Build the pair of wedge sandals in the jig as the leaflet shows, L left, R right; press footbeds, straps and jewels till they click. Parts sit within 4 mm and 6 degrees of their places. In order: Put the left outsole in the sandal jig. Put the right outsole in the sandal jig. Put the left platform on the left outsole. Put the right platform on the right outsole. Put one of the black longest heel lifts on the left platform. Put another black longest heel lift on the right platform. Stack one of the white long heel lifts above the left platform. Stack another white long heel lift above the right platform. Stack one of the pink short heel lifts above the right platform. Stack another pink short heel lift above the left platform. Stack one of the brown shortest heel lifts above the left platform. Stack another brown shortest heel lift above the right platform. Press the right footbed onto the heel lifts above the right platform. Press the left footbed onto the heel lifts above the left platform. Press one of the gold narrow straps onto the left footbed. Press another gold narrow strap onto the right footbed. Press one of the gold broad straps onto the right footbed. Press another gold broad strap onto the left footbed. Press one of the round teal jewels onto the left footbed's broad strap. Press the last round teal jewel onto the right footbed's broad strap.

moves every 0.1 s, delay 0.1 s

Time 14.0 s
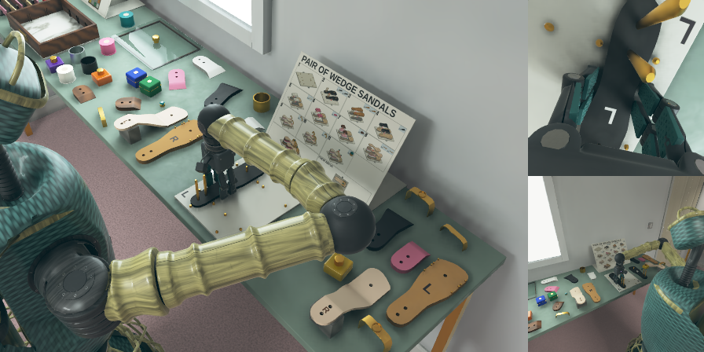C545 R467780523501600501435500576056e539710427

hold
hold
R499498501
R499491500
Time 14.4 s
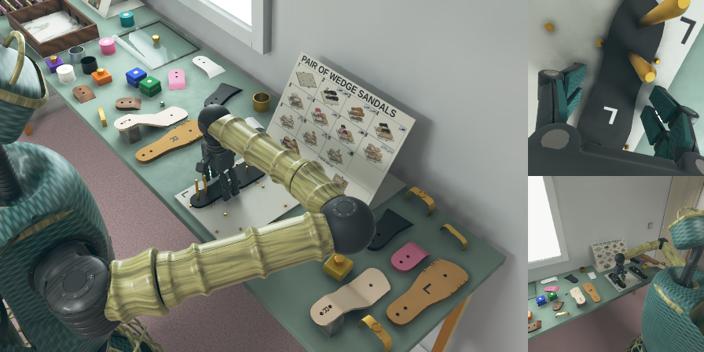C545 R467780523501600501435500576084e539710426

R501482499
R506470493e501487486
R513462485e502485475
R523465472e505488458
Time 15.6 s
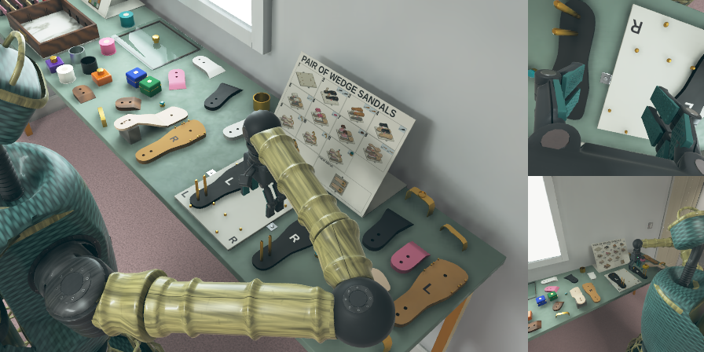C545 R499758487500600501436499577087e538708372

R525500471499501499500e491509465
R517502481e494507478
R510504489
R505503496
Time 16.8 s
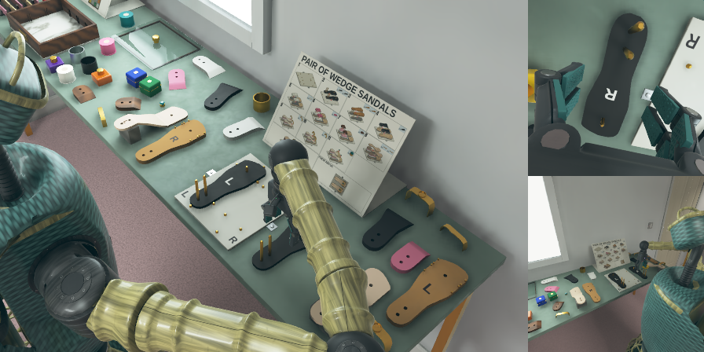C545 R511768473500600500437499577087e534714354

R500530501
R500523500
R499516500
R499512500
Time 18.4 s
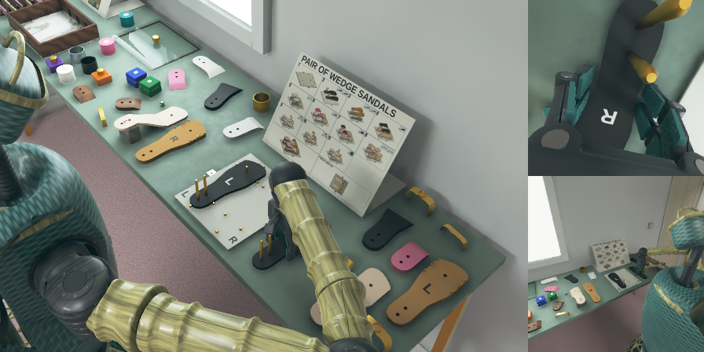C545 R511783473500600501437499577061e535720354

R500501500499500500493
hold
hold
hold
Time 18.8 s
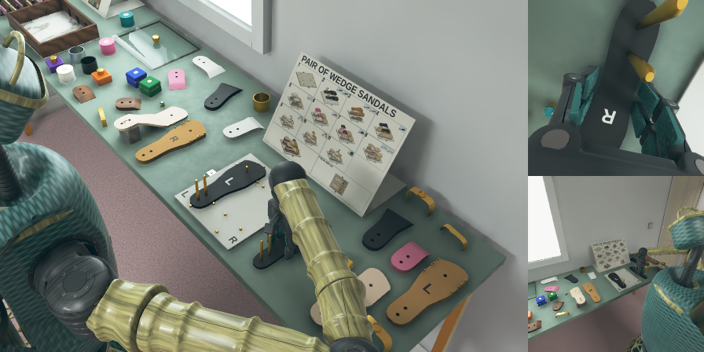C545 R511782473500600500437499577054e535720354

R500494500500500500490
R499485501500500500490
R497472503500500500504e500491504
R492463508e502489510
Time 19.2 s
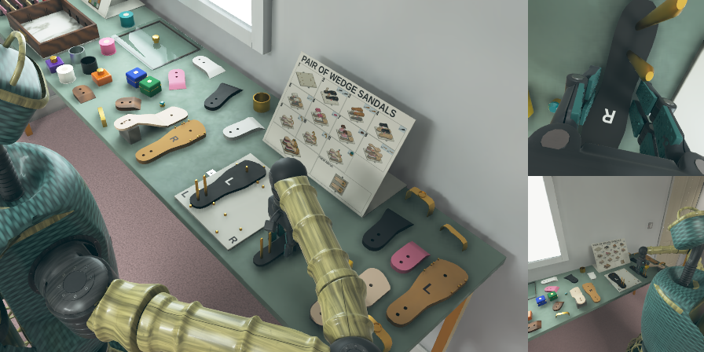C545 R511778473499600500437499577050e535719354

R482464519
R472472531
R466484537499499500497e510483551
R477495524e506492535
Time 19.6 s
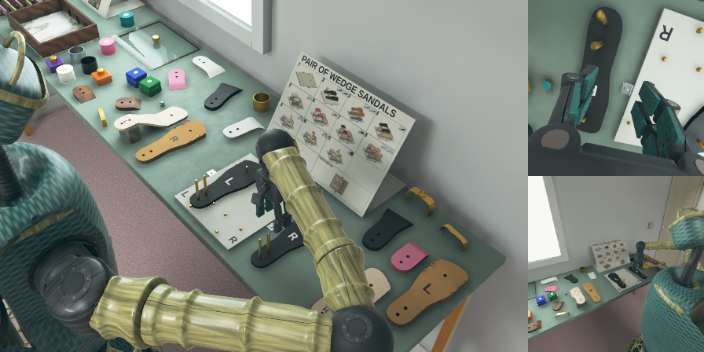C545 R502764483500600500436499577057e537712365

R493500507500500500500e502499510
hold
R500500499
hold
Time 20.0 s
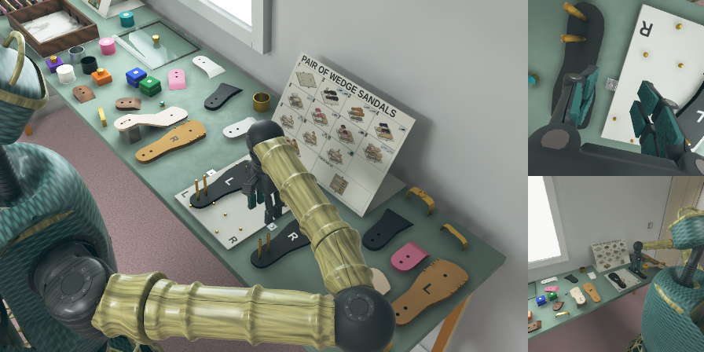C545 R499764487500600500436500577054e539710373

R500497500
R500491499
R503486496500500500515
R513487487
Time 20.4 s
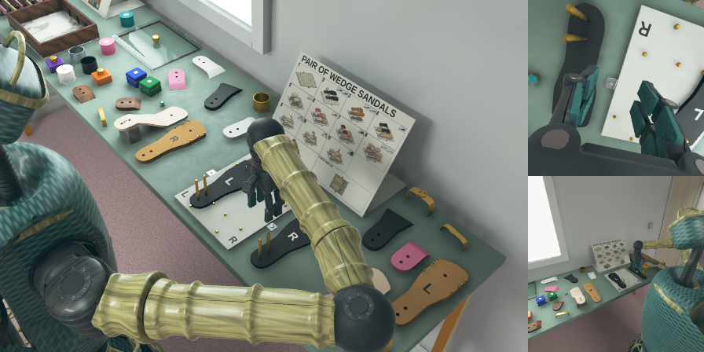C545 R499761487500600500436500577054e539709373

R522491478500500499529e494504470
R524496476e494509469
R520500480500501500508
R513502487
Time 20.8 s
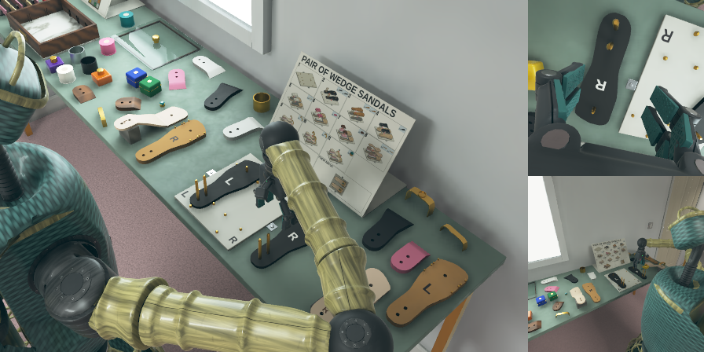C545 R508758478500600500436500577088e536710362

R508503492
R503502497
hold
R499500500
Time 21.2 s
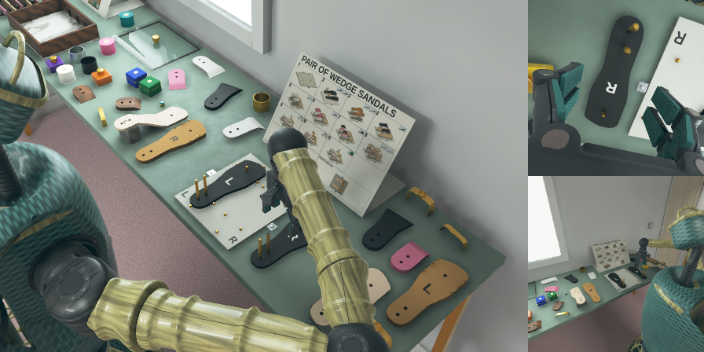C545 R511759475500600500437500578089e535712357

hold
hold
R500508500
R500517501
R499525500
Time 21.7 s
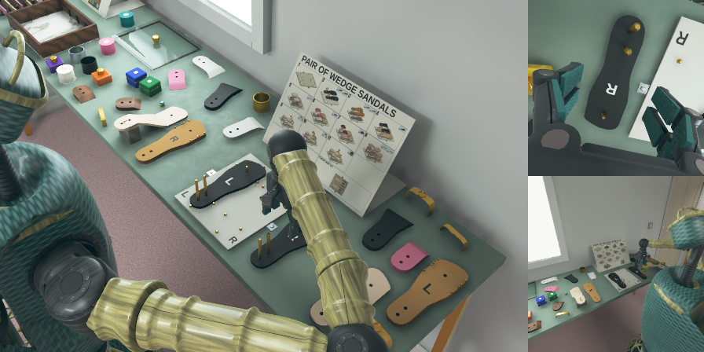C545 R511763475500600500437500578089e535713356

R499529500500499499500e502514500
R500530500
R500530501500500500500
R500523500
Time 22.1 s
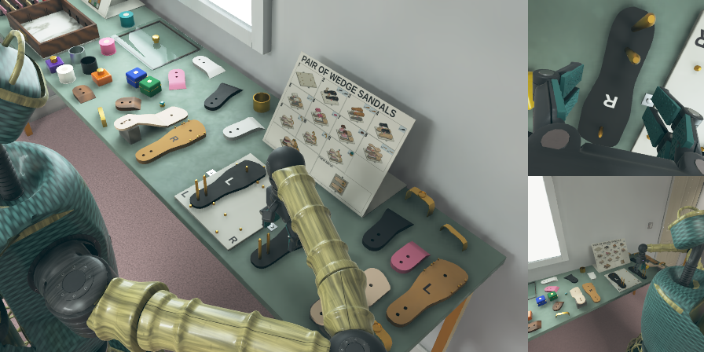C545 R511775474501600500436500577089e535717356

R500516500
R499512500
R499510501
R500505501
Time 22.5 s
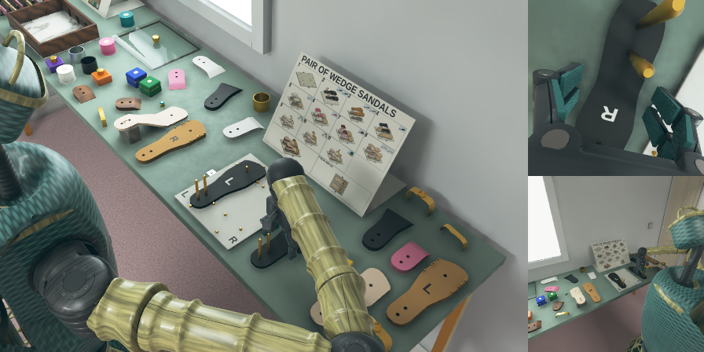C545 R511782474501600500436500577089e536719357

hold
hold
R499500500500500500489
hold
hold
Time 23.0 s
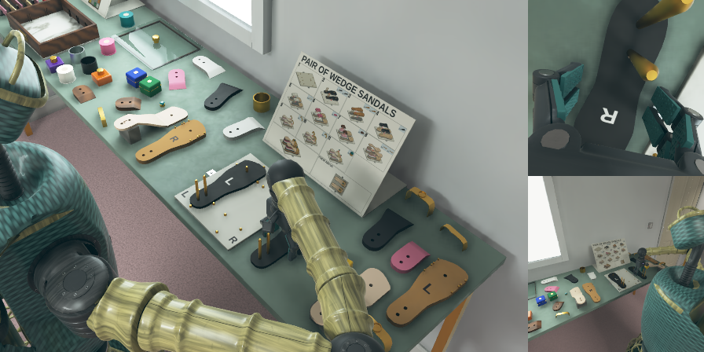C545 R511783475501600500436500577088e536720357

hold
R500499500500500500477
hold
hold
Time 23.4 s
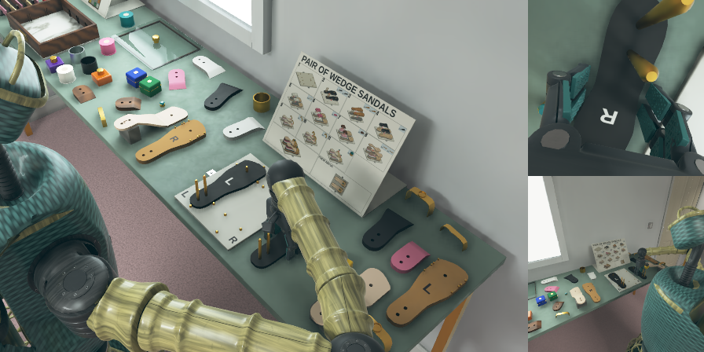C545 R511783474501600500436500577071e536720356

hold
R500501500500500500493
hold
hold
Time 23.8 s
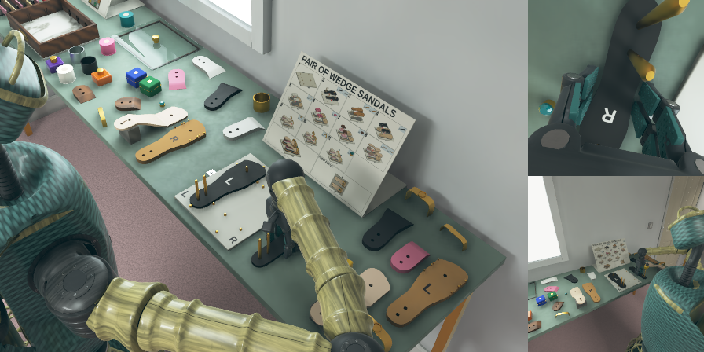C545 R511782474501600500436500577055e536720356

hold
R500494500500500500490
R499486501500500500490e500499500
R497473503
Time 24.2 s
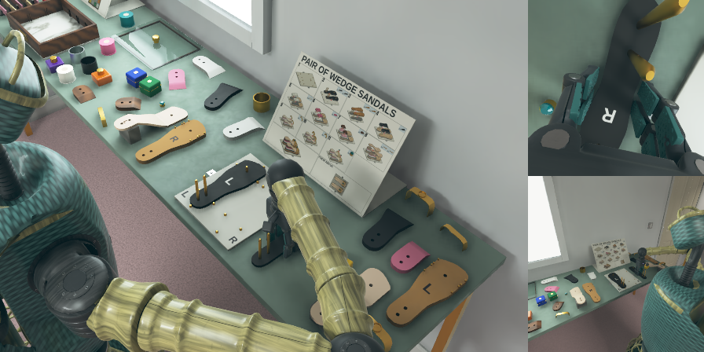C545 R511781474501600500436500577052e536719356

R493465507500500500505
R483463518
R472470529500500500497e508482540
R466484537499499500500e510486551
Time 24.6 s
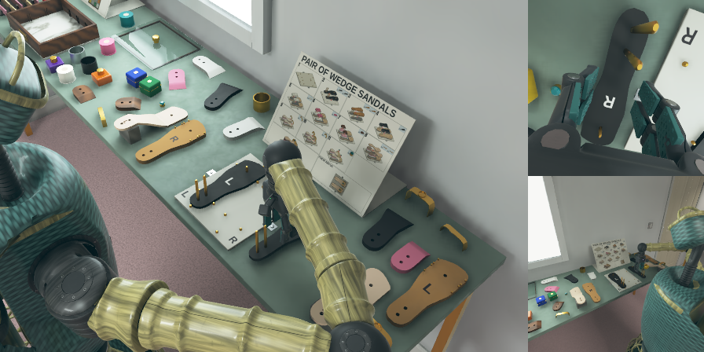C545 R505766480501600501436500577056e538712366

R465495538500499500500e508489554
R478500523
hold
R500500499
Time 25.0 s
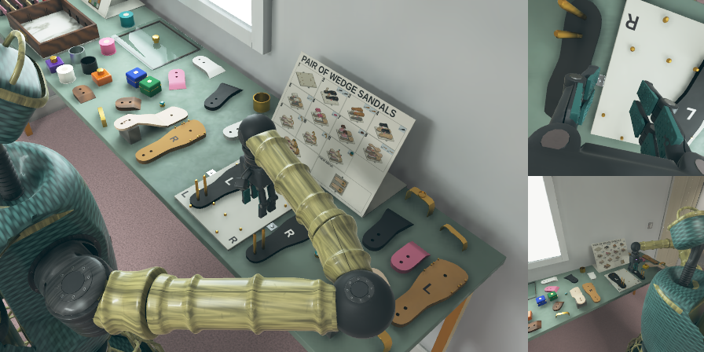C545 R494764493501600500436501577053e540709381

hold
hold
hold
hold
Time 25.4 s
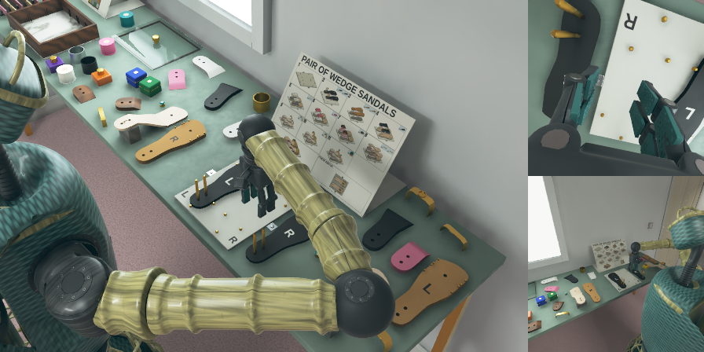C545 R494764492501600500436500577053e540709381

R500493500
R499485498
R500479487
R501478474500501500486e495497472
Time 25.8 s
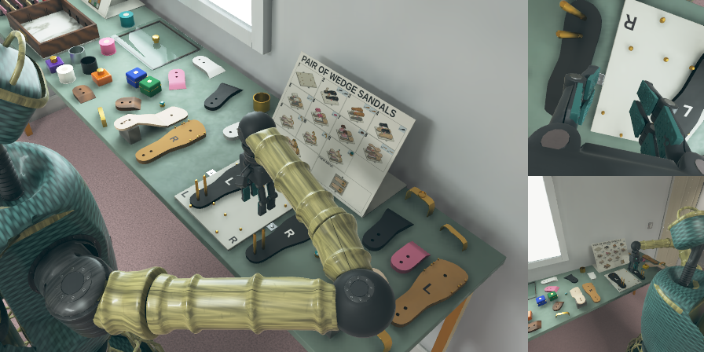C545 R494761492501600501436500577053e540707380

R502485463500503500500e493502461
R502494457500504501484e490506454
R502500461499504501500e490507458
R501505469e492509467
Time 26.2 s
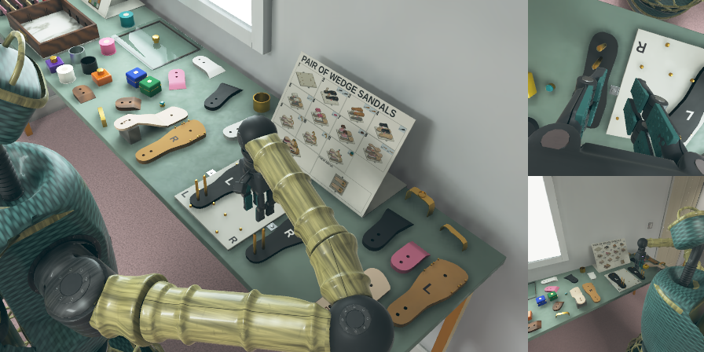C545 R495754475500600501439499579034e535708359

R500509482499501500500
R500510493
R499506498
R500502500
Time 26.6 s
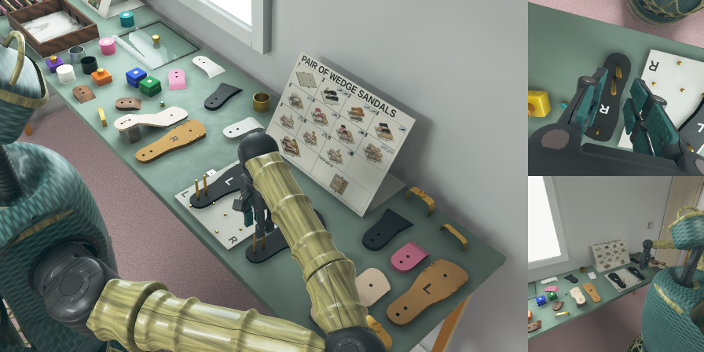C545 R495758468500600500440500580034e534710354

hold
hold
R499507501500500500493
R499514501
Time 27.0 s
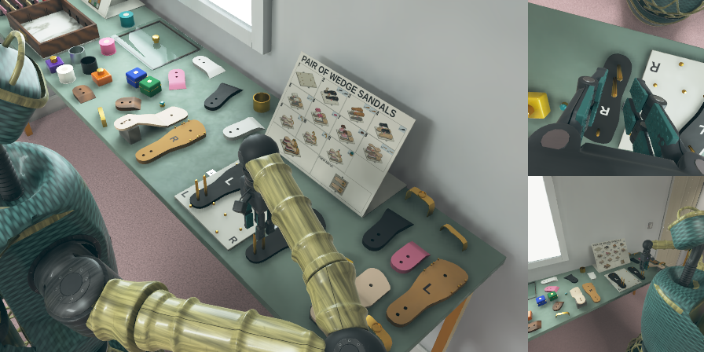C545 R495758468500600500441500580034e533710354

R500519501
R500521501500501500500
R499518501e502510499
R499513500
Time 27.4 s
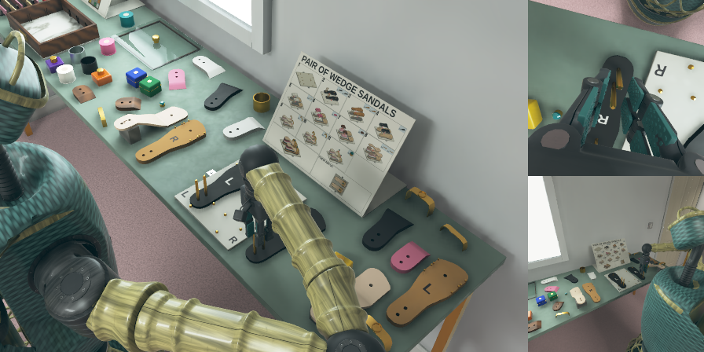C545 R495768468500600500441500581027e534714354

R500510500
R500508500
R499505500
hold
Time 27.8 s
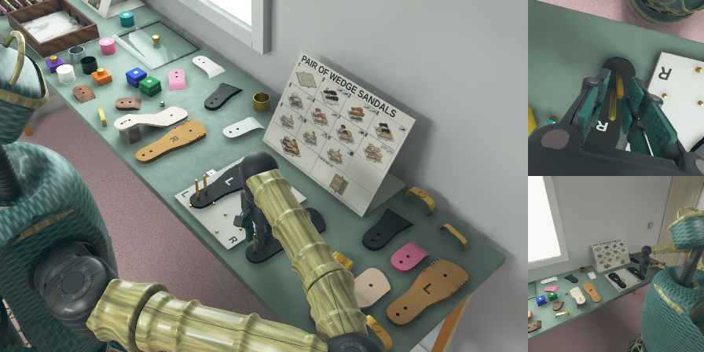C545 R495771468500600500441500581027e534715354

hold
R500500501500500500488
hold
hold
hold
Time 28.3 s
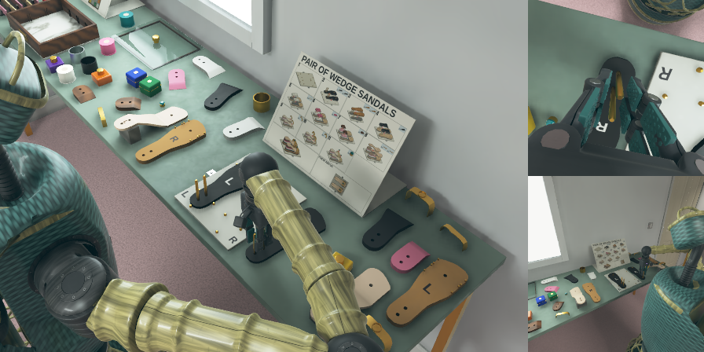C545 R495772468500600500441500581015e534716354

R499499500500500500485
hold
hold
hold
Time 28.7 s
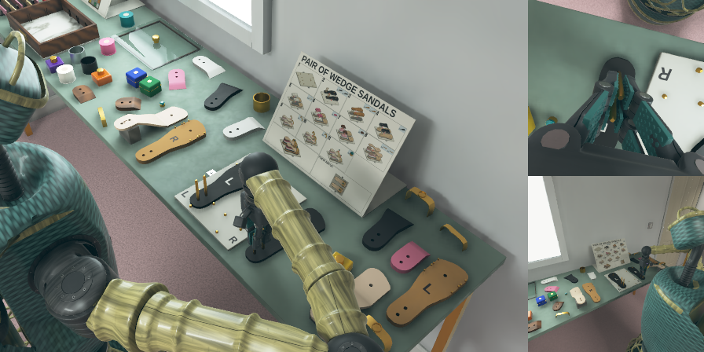C545 R495772468500600500441500581007e534716354

hold
hold
R500491500
R499481501
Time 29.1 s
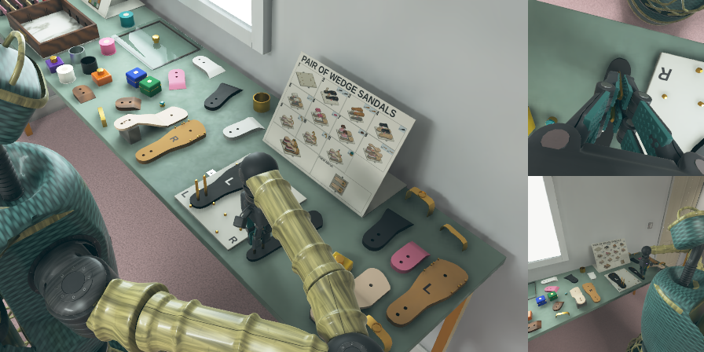C545 R495772468500600500441500581005e534716354

R495469504
R490460510e502482516
R478464524500497499500e508480536
R467476535500495500500e510478553
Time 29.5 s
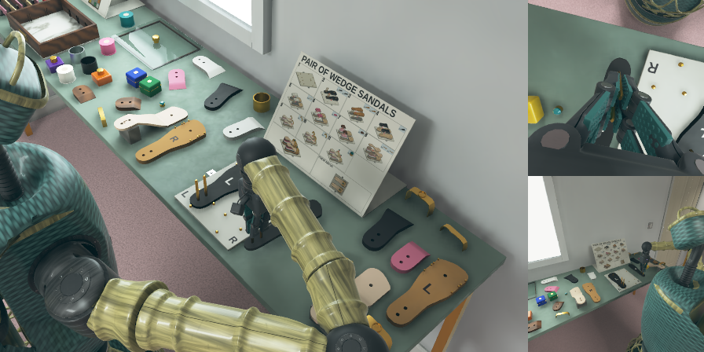C545 R493759470500600500441500581005e535710357

R463492539500495500500e509481558
R466506535501496500500e507490553
R476519525e505500540
R485526516e504507525
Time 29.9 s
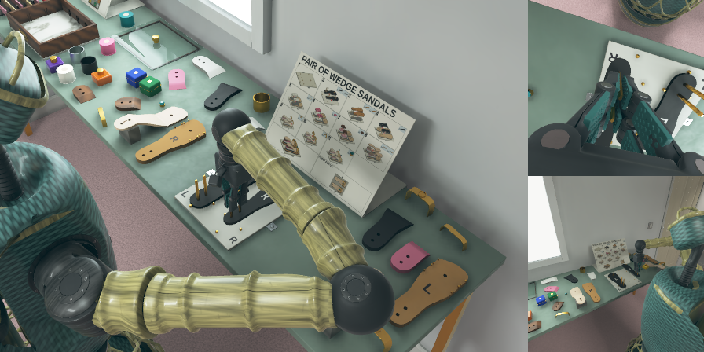C545 R477756487500600500435500576005e539702385

R493523508e503510512
R498517502
R500508500
R499502500
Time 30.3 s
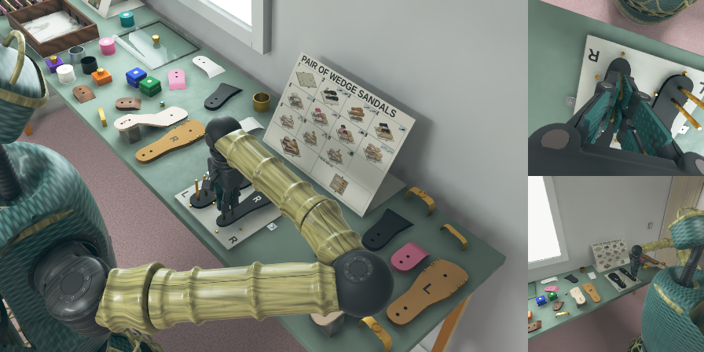C545 R475764490499600500436500576005e540705389

hold
hold
R500502500
R501504500
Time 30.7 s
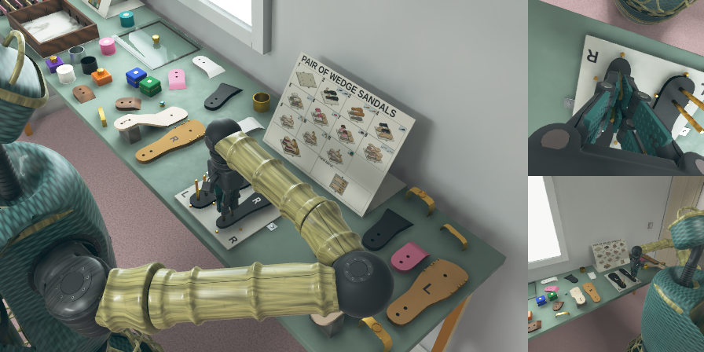C545 R475765490499600500436499576005e540706389

R501506500500500499500
R500506500
R499506500
R499506500501500499500
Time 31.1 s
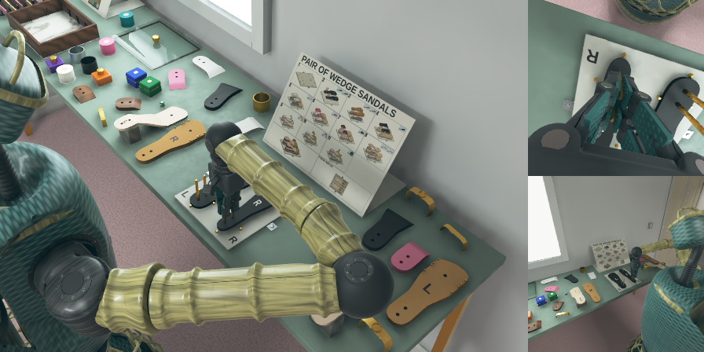C545 R475768490500600500435500576005e541706389

hold
hold
R500499501
hold
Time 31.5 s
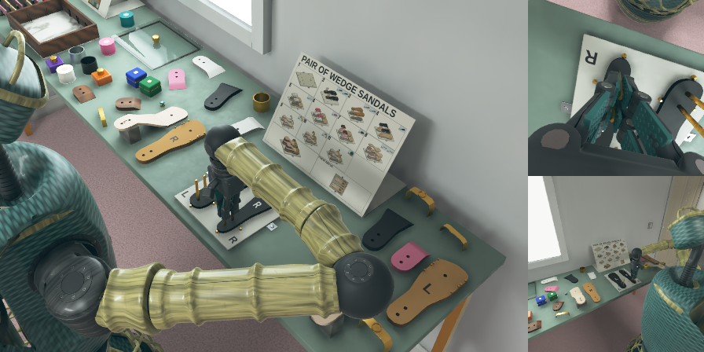C545 R475769490500600501435500576005e541707389

hold
R500500500
R500501500500500500539
hold
hold
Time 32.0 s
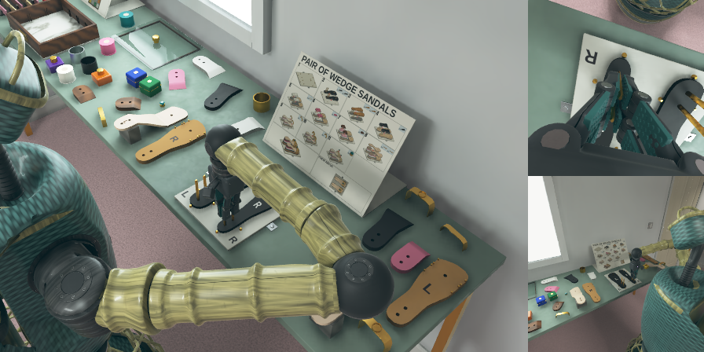C545 R475770490500600500436500576006e541707389

hold
hold
hold
R499498500
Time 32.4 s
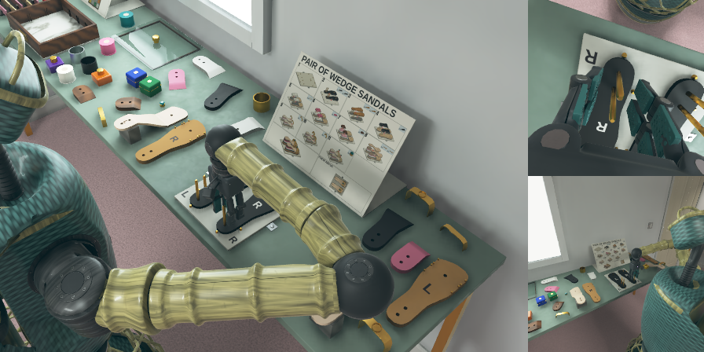C545 R475770490500600501435500576045e541707389

R499491500e500499499
R501482499e499495496
R509472494e497490486
R519465488e495489474
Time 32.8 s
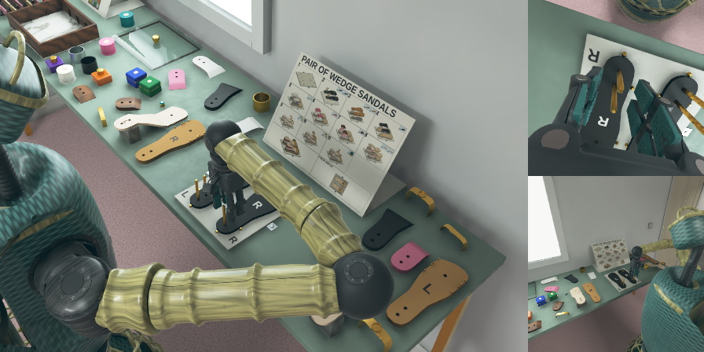C545 R477762489500600501436500576045e540705386

R533472479e494498458
R545485472500500500505e493509446
R552494467e490514443
R553498467499500500504e488514447
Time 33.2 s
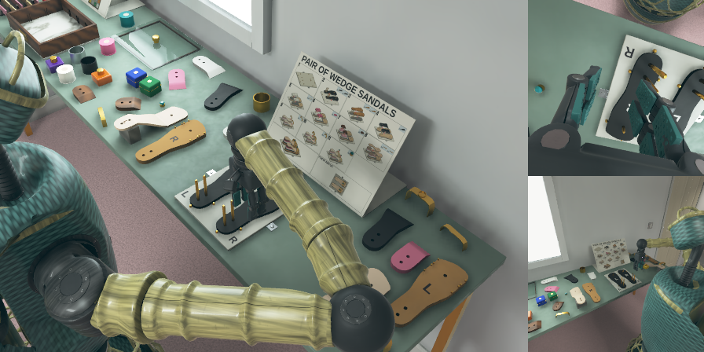C545 R492754479500600501435499576050e538705371

R552500468e487515449
R552500467499501499505e486516454
R552500467e486516459
R553501468500501499504
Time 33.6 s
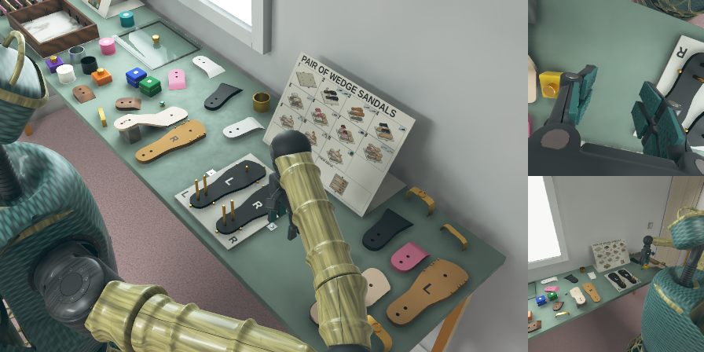C545 R515754464500600501436499577058e531712348

R552501468
R553500467499501499503
R553500467
R552501468500500499504e488510479
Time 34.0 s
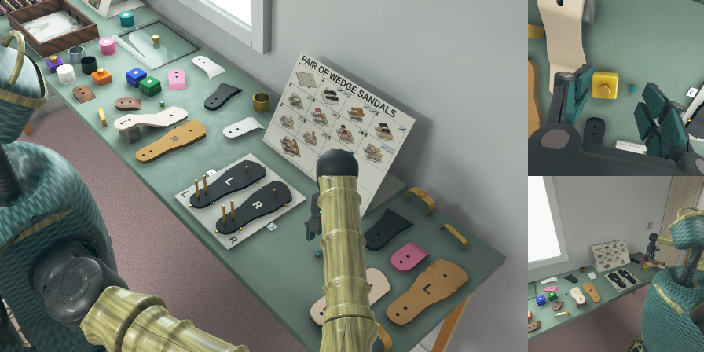C545 R538754449500600501437499578066e524717333

R552501468500501499500e490510483
R552501468e492508487
R549503470
R545508473
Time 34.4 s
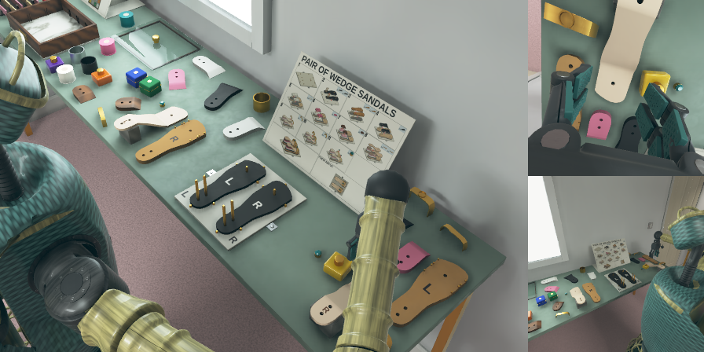C545 R560754435500600501438499578070e519721324

R539515477
R532523481
R523529487
R514531493
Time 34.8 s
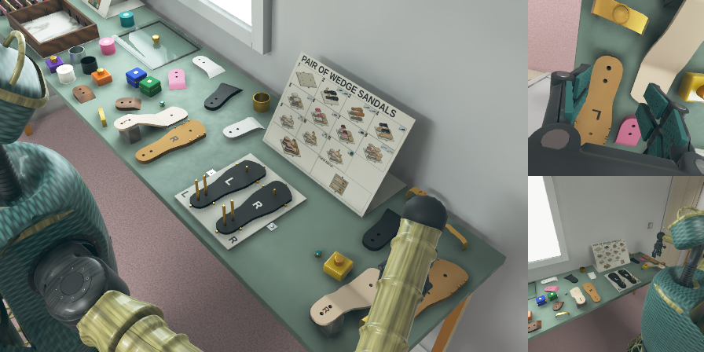C545 R576762425500600501438499578070e517723321

R506526498
R501517500
R499508500
hold
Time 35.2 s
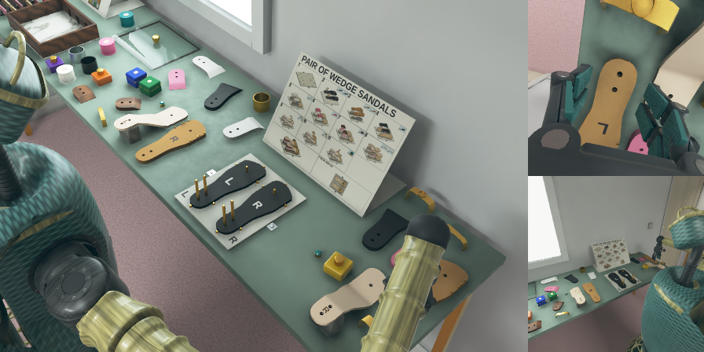C545 R579772423500600501438500578070e516725320

hold
R499505502
R500510502
R500514502
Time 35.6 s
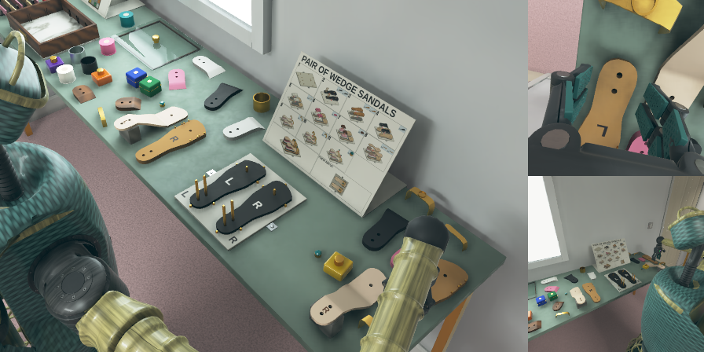C545 R579774423501600501438500578070e516725320

R500516502
R499514501
R499509501
R500507501
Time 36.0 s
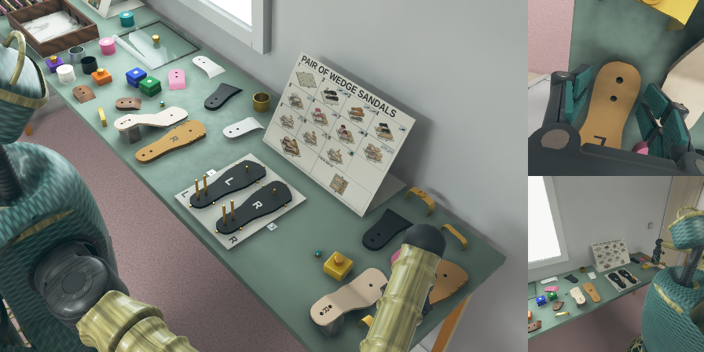C545 R579780424501600501438500578070e516726320

R500507500
R499504500
hold
hold
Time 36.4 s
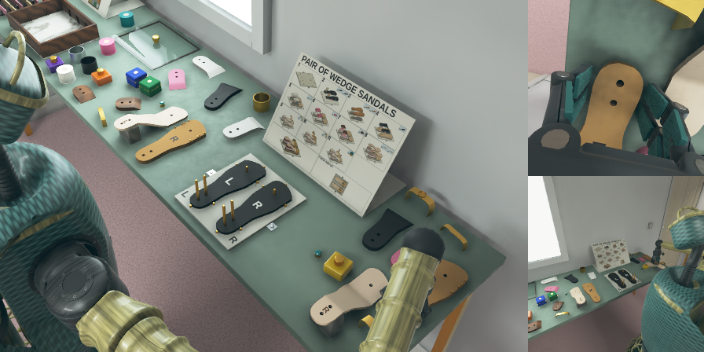C545 R579782424501600501438500578070e516726320

R500499501499500500495
R500500500
R499500500500500500500
hold
hold
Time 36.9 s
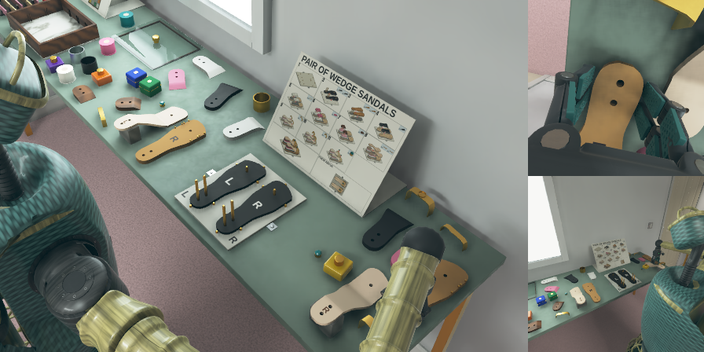C545 R579782424501600500438500578065e517726320

R500499501500500500481
hold
hold
hold
